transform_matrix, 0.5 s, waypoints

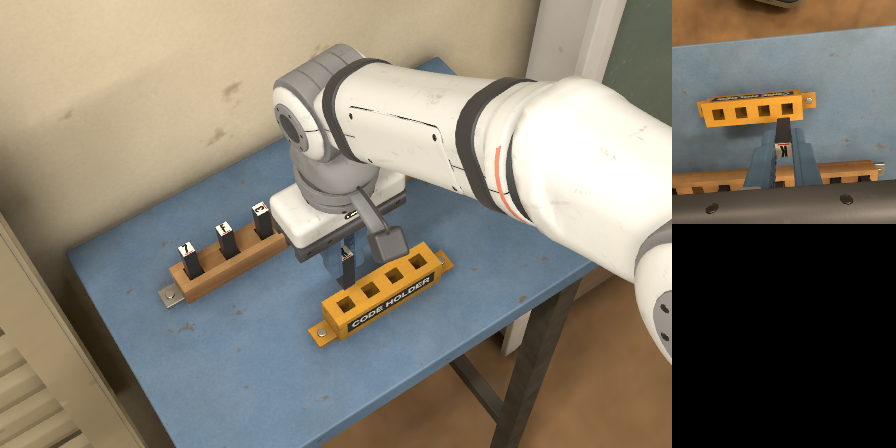R 548 197 116, 0 -1 -100, -30 95 -1, 13. Camera 116 293 854, 53 -11 -84, -26 -96 -4
matrix: -0.952 -0.305 -0.004 0.548 -0.305 0.952 -0.009 0.197 0.007 -0.007 -1.000 0.116; gripper: 0.013

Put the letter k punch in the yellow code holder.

matrix: -0.953 -0.304 -0.008 0.542 -0.304 0.953 -0.006 0.201 0.009 -0.004 -1.000 0.096; gripper: 0.000
